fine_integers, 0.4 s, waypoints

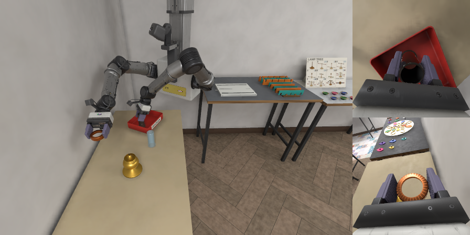R 798 43 221, 81 52 -29, 54 -84 0, 59. L 453 -34 79, 34 -22 -91, -53 -84 0, 38. Camera 1109 610 679, -72 -41 -56, -50 87 0
79846,4255,22081,-21958,-6360,-16222,5925,45307,-3434,7905,28461,-8243,6011,3817

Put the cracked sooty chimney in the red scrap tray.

79858,4234,22094,-21957,-6360,-16222,4583,45406,-3446,7218,28453,-8240,6019,5817
